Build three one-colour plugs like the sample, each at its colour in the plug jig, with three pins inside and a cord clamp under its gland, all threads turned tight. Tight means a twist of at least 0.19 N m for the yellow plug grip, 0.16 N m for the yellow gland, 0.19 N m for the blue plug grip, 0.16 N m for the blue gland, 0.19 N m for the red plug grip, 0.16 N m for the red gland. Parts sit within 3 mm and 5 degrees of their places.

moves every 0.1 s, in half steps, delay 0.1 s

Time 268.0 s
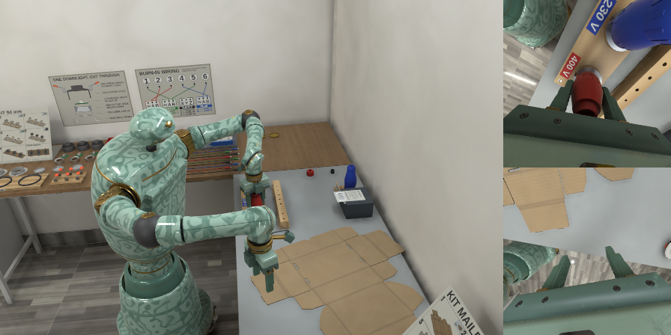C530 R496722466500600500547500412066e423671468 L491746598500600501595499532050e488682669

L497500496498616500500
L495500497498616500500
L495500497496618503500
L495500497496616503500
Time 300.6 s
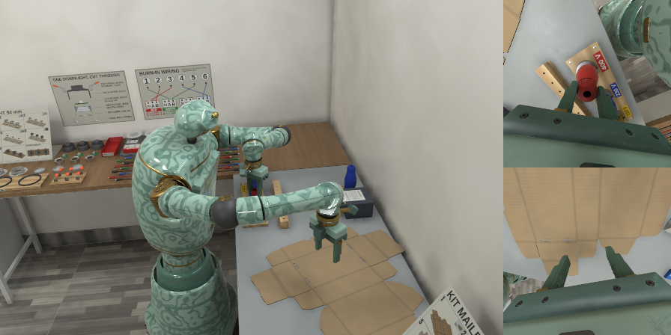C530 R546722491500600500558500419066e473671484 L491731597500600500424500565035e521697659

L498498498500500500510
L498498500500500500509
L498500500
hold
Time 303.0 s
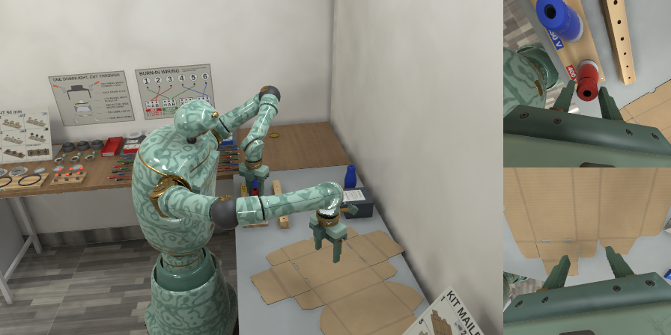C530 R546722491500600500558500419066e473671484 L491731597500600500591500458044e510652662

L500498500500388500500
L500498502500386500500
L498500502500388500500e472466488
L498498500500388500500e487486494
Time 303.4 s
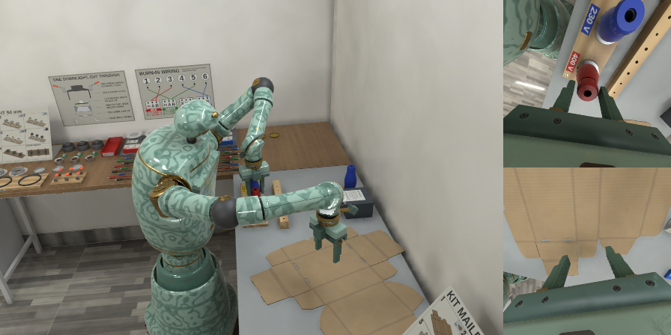C530 R546722491500600500558500419066e473671484 L491731597500600500593500538044e503641659

L498498500500396500500e500502500
L500498500500434500500
L498500500500474500500
L498500500
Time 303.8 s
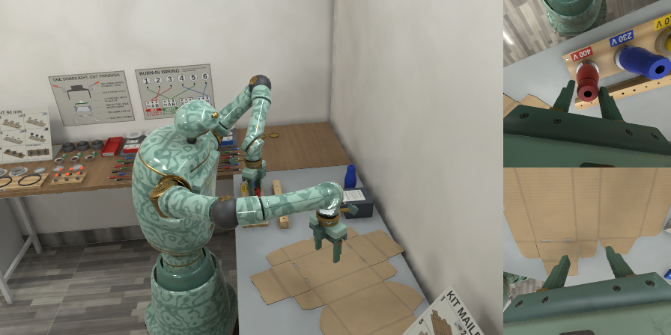C530 R546722491500600500558500419066e473671484 L491731597500600500547501588044e501640659

hold
L500500502500500500500
hold
L498498500500500500460
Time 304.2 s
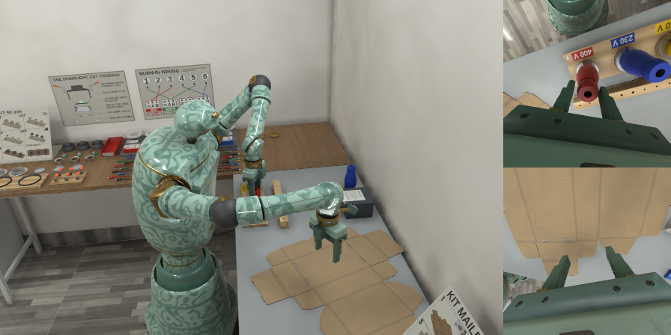C530 R546722491500600500558500419066e473671484 L491731597500600500545500589044e501639659

L498498500500500500460
L500498500500500500461
hold
L498500500500526500500
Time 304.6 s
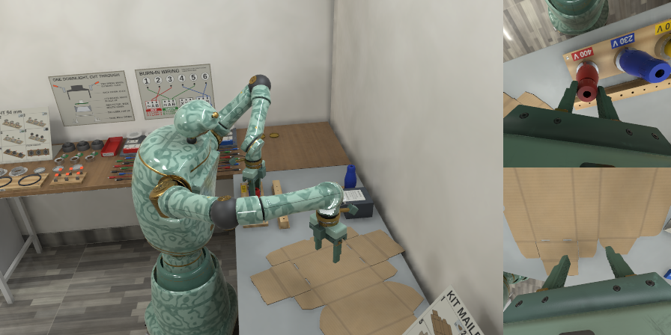C530 R546722491500600500558500419066e473671484 L491731597500600500545500589034e501639659

L498500500500570500500
L498500500500602500500
L500500500500612500500
L498500500500612500500
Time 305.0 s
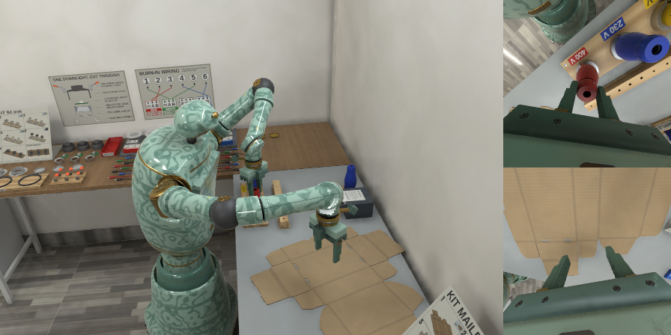C530 R546722491500600500558500419066e473671484 L491731597500600500578500562034e506645661

L498500500498612500500
L498500500498612500500
L498500498500614500500
L498500498500614500500
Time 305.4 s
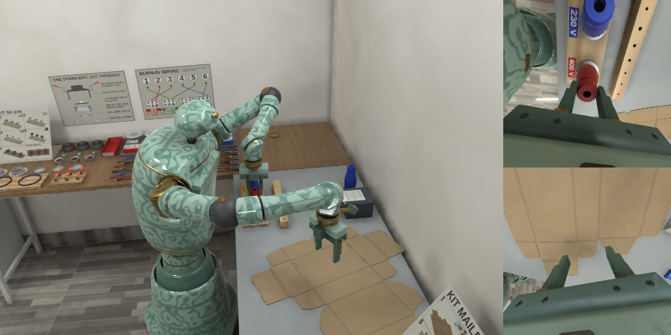C530 R546722491500600500558500419066e473671484 L491731598500600500599500485034e512656663

L498500498498612502500
L498500500498612502500
L498500500498614500500
L498500498498612500500
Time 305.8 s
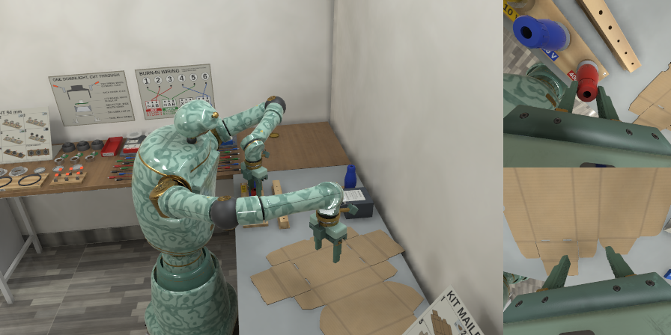C530 R546722491500600500558500419066e473671484 L491731597500600501556501417034e517667664

L498500498498614500500e514556496
L498498498498612500500
L498498498498614502500
L498500498498614502500e509560495
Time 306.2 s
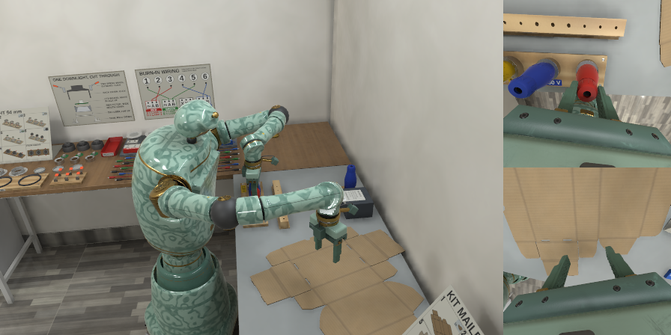C530 R546722491500600500558500419066e473671484 L491731598501600501477501403034e520677663

L498500498498614502500
L498500498498612500500
L496500499498612500500
L496500499498614502500e500560490
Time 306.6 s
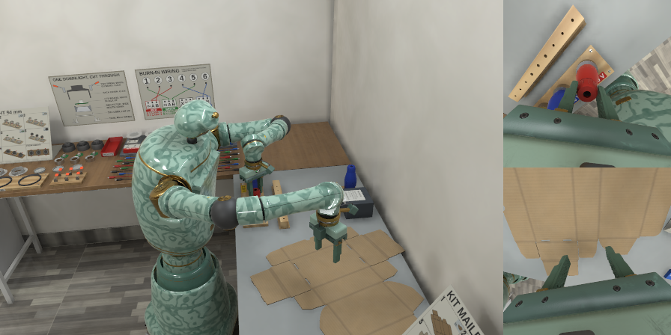C530 R546722491500600500558500419066e473671484 L492731598501600501413501450034e521688661

L498500498498614502500e499548492
L498500498498614502500e500524498
L496500499498612502500e500506500
L496498499498588500500
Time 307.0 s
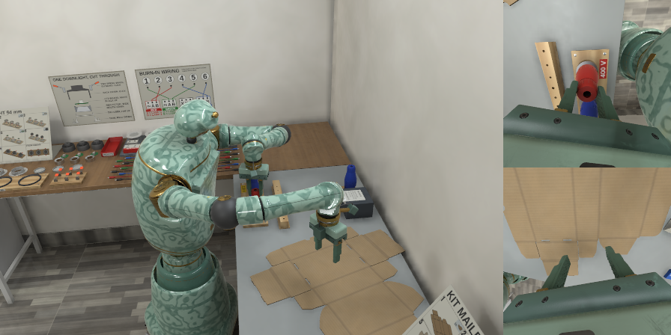C530 R546722491500600500558500419066e473671484 L492732597501600500405500531034e521696660

L498498498498546500500
hold
hold
hold
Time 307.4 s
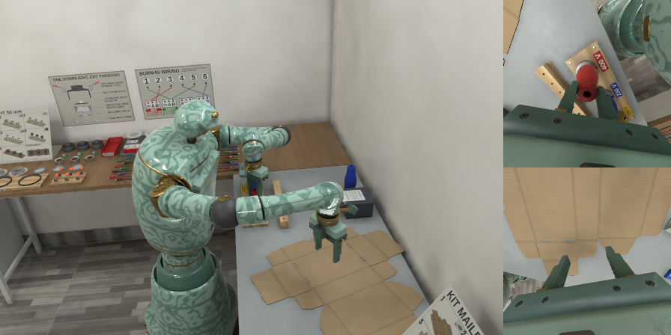C530 R546722491500600500558500419066e473671484 L491732597500600500425500566034e521698659

L498498500498500500510
hold
hold
hold
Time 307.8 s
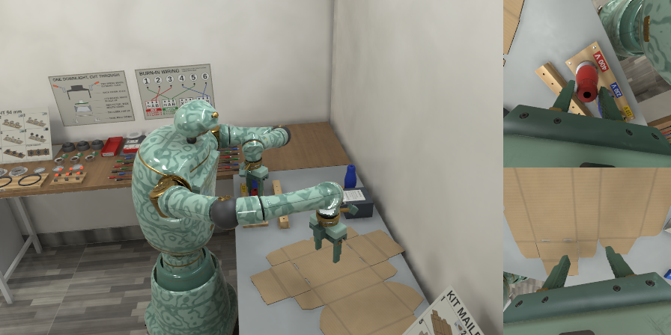C530 R546722491500600500558500419066e473671484 L491732597500600500425500566044e521698659

L498500500500474500500
L498500500500430500500
L498498500502398500500
L500498500500388500500
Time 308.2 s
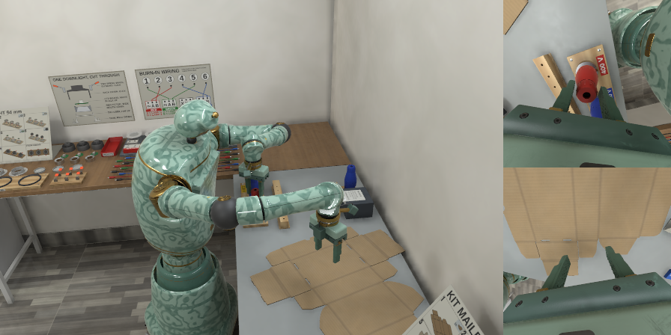C530 R546722491500600500558500419066e473671484 L491732597500600500408500539044e521695660

L500498500500386500500
L500498502500386500500
L498498502500386500500
L498498500500386500500
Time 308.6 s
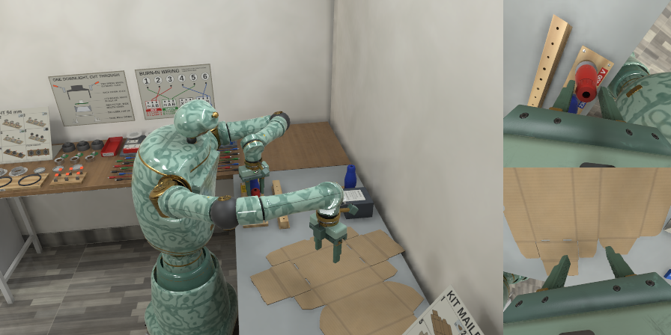C530 R546722491500600500558500419066e473671484 L491732597500600500409500458044e521683663

L498498500500386500500e490454503
L500498500502386500500
L500500502502386500500
L500500500500388500500
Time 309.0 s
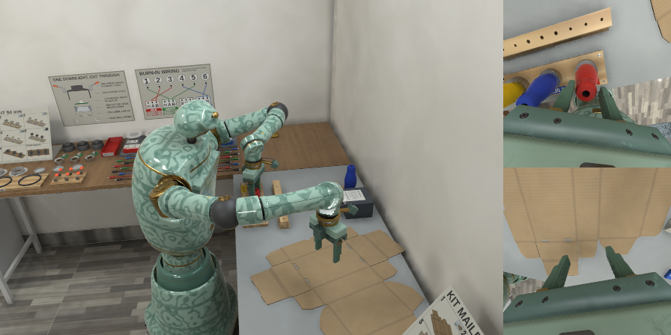C530 R546722491500600500558500419066e473671484 L491732597500600501470501405044e519672664

L498498500500388498500
L498498500500386500500
L498498502500386500500
L498498502502386500500
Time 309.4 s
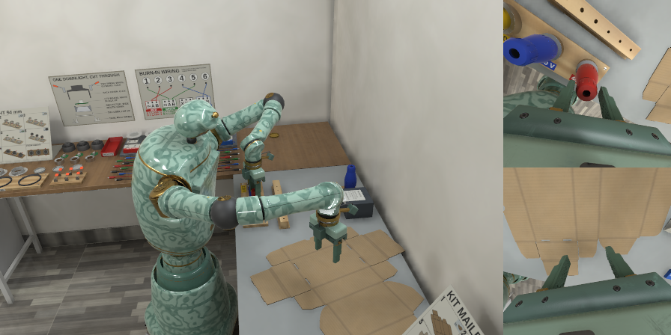C530 R546722491500600500558500419066e473671484 L491732597500600500550500413044e515662663

L498498500502386500500
L500498500500386500500
L500500500500388500500
L498500500500388500500
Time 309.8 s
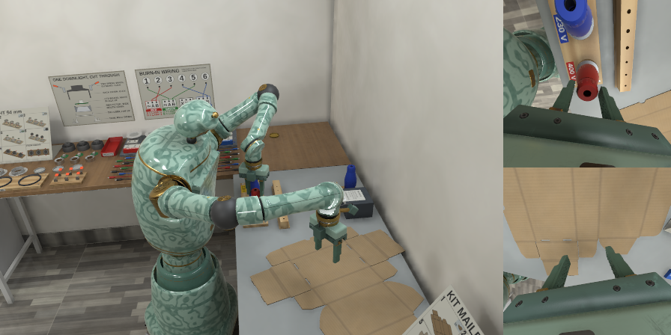C530 R546722491500600500558500419066e473671484 L491732597500600500598500478044e510651662

L498498500502388500500
L498498502502386500500
L500498500500386498500e481476493
L500498500500388498500e496496501
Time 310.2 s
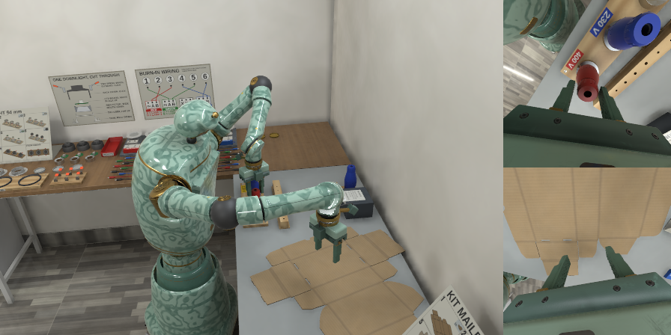C530 R546722491500600500558500419066e473671484 L491732597500600500582500557044e502640658

L500500502500412500500e505506503
L500500500500456500500
L498498500
hold
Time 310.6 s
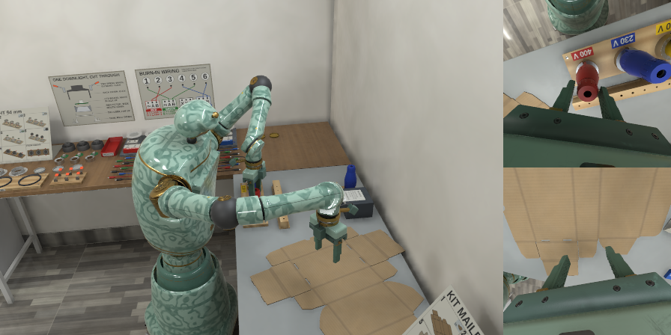C530 R546722491500600500558500419066e473671484 L491732597500600500544500590044e502640658

hold
L498500500500500500460
L498500500500500500460
L498500500500500500465
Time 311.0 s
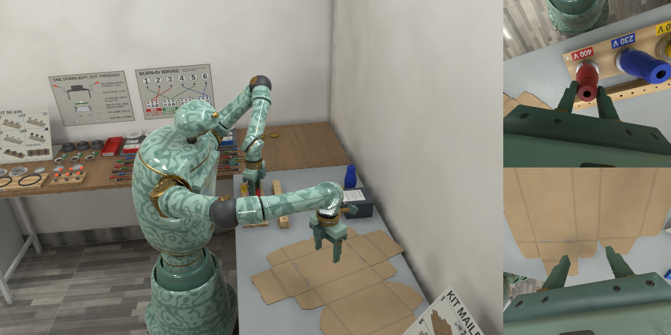C530 R546722491500600500558500419066e473671484 L491732597500600500544500590035e502640658

hold
L498500500500526500500
L498500500500572500500
L498500500500606502500
L500500500500618502500
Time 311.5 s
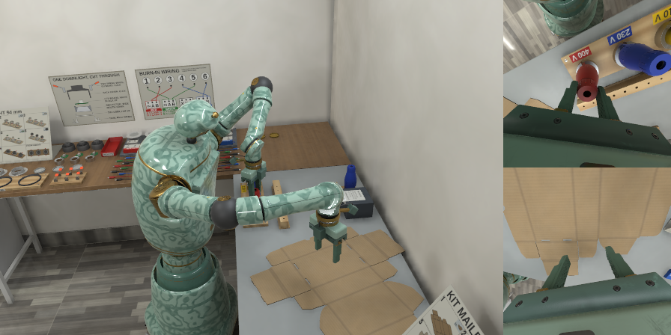C530 R546722491500600500558500419066e473671484 L491732597500600500563500577034e504643659

L498500500498618502500
L498500500498618500500
L498500500498620500500
L498500498500620502500
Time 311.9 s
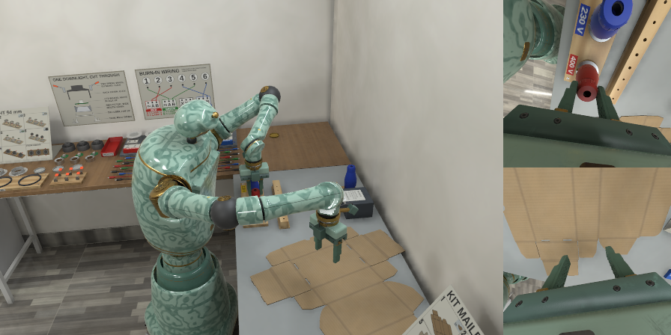C530 R546722491500600500558500419066e473671484 L491732597500600500600500502034e512655663

L498500498500616502500
L498500498498618500500
L498500500498620500500
L498500500498618502500
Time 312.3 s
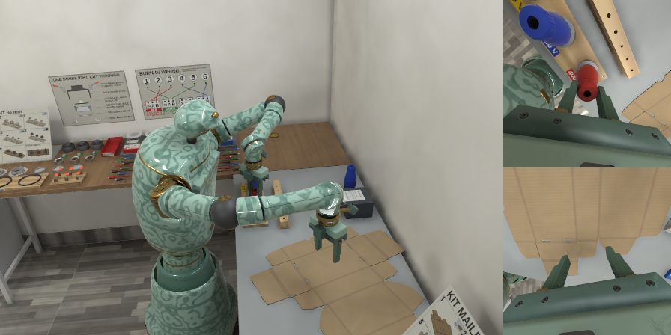C530 R546722491500600500558500419066e473671484 L491732597500600501566500425034e517666663

L498500498498618502500
L498500498498620500500
L496500499498618500500e511558494
L498500498498618500500
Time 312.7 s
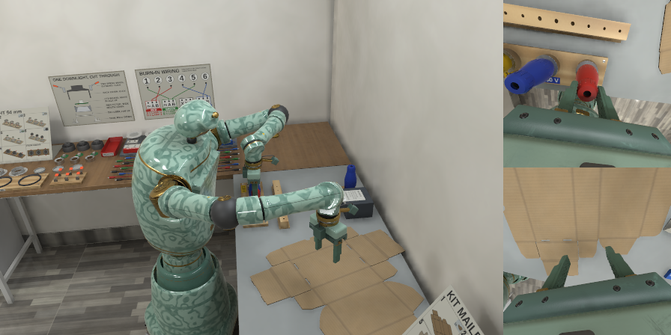C530 R546722491500600500558500419066e473671484 L492732597500600501486501401034e520677663

L498500498498620502500
L498500498498618502500
L496500499498618500500e505560493
L496500499498620500500
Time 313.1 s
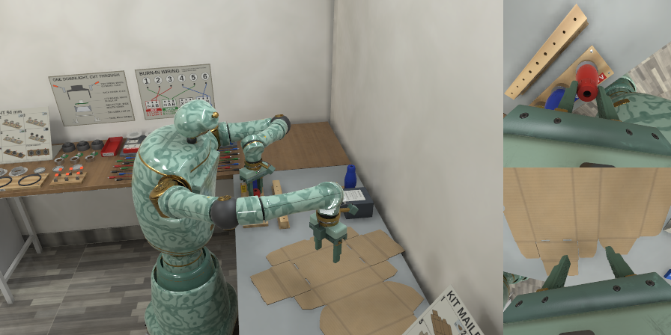C530 R546722491500600500558500419066e473671484 L492732597500600501416501446034e521688662

L498500498498610502500
L498500498498594502500e497530492
L496500501500580500500e500512498
L496500501500572500500e500504498
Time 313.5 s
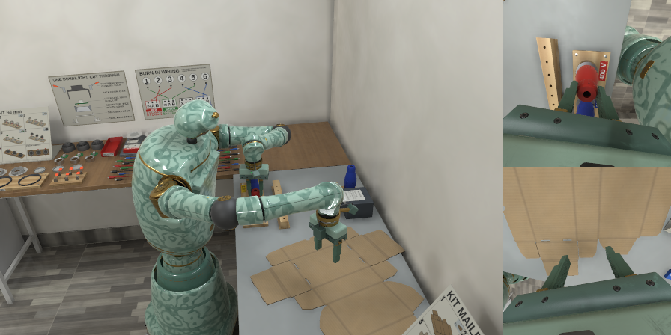C530 R546722491500600500558500419066e473671484 L492732597500600500402500518035e521697660

L498500500500562500500
L498500500500552500500e500500500
L498500500500536500500
L498500500500518500500
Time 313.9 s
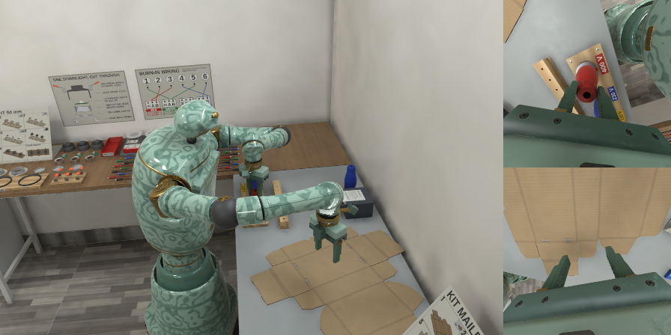C530 R546722491500600500558500419066e473671484 L491732597500600500419501558035e521698660

hold
hold
L498500500500494500500
L498500500500484500500
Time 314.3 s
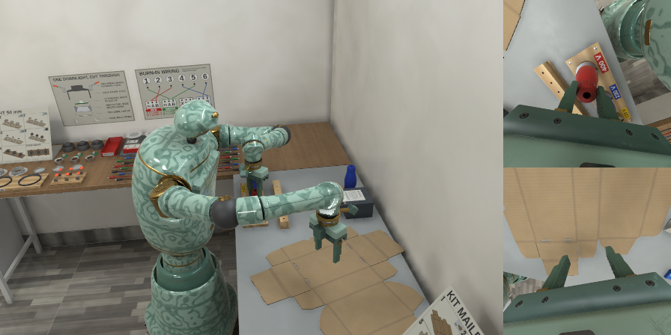C530 R546722491500600500558500419066e473671484 L491732597500600500422500562034e521697660

L500500500500486500500
hold
hold
hold
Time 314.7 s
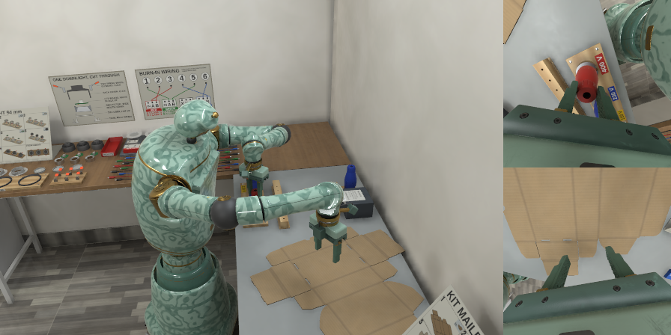C530 R545722491500600500558500419066e473671484 L491732597500600500417500556034e521696660

L498500500500500500540
L498500500500500500540
L498498500500500500540
L498498500500500500536
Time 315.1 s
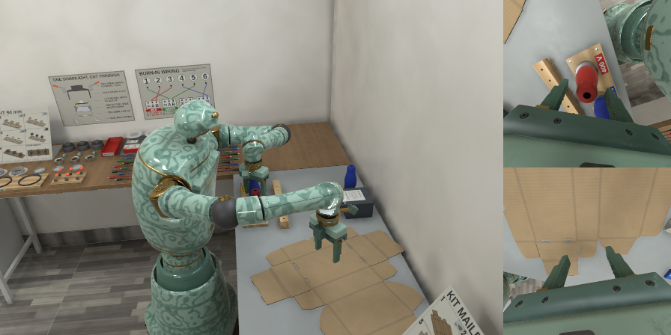C530 R546722491500600500558500419066e473671484 L491732597500600500417500556074e521696660

hold
hold
L500488502
L500468502
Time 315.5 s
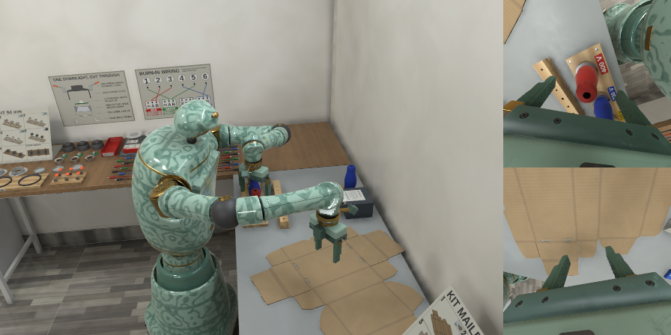C530 R546722491500600500558500419066e473671484 L491732597500600500417500556110e521696660

L509446509500492500500
L526428522500478500500
L549432543500462500500
L568456562500452500500
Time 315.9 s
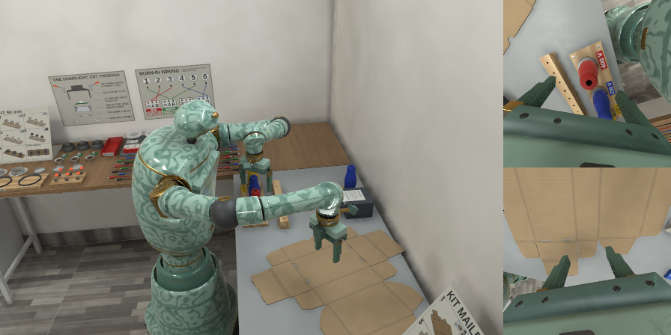C530 R546722491500600500558500419066e473671484 L494722599500600500413500550110e521686664

L582476572500448500500
L586486576502446500500
L589488577502444500500
L589490577502444498500
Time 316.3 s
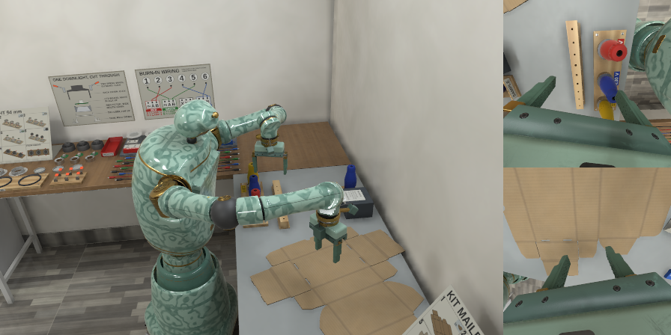C530 R546722491500600500558500419066e473671484 L510715614500600499401500515110e516681683

L589490577502446498500
L589490577502446498500
L580490571502454500500
L566492559502468500500
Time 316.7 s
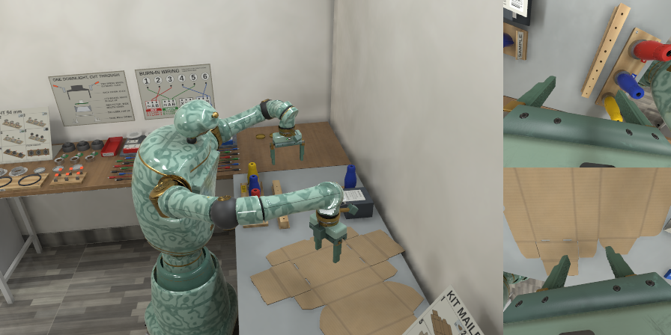C530 R546722491501600500558500419066e473671483 L528713630500600499403500475110e509680696

L544494538502482498500
L519498517
L505500503
hold
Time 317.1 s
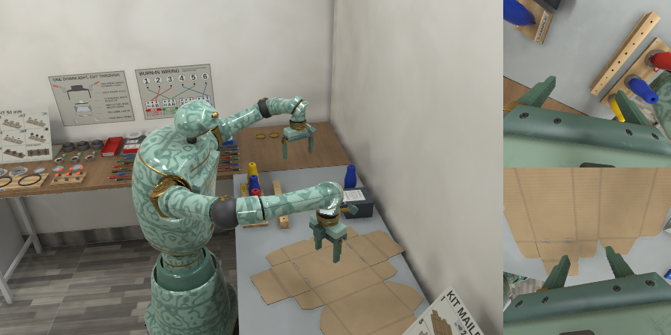C530 R546722491500600500558500419066e473671484 L538712639500600499408500461110e507680699

hold
hold
hold
hold
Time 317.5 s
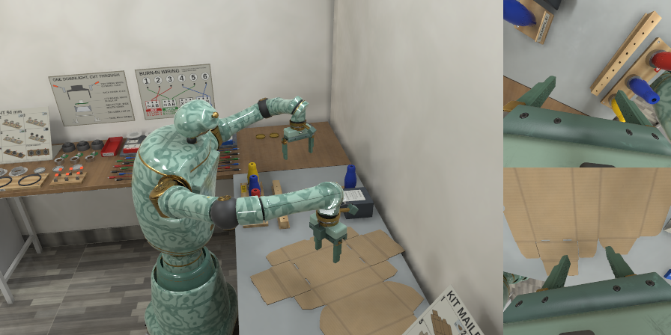C530 R546722491500600500558500419066e473671484 L538712638500600500408500461110e507680699

hold
hold
hold
hold
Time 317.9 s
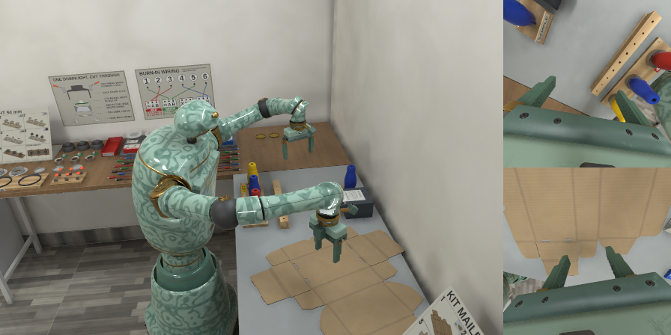C530 R546722491500600500558500419066e473671484 L538712638500600500408500461110e507680699

hold
hold
hold
hold
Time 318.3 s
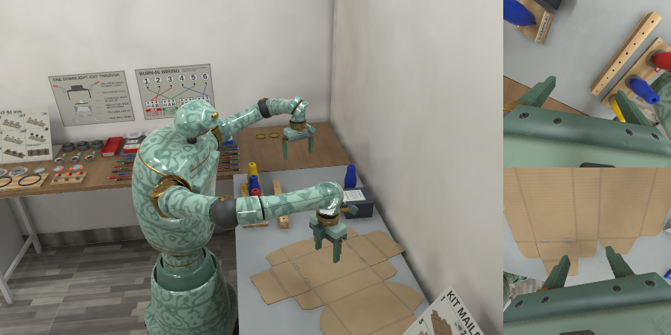C530 R546722491500600500558500419066e473671484 L538712638500600500408500461110e507680699

done
